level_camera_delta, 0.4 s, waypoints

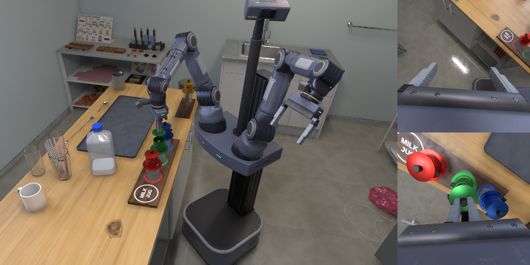R -145 772 1133, 0 100 0, -45 0 89, 14. L 328 522 787, -47 83 -30, -54 0 84, 110. Base. Camera 992, 3 57 82, 100 -6 0

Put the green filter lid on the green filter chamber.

R500533500500500500497 L500500500 B500500500
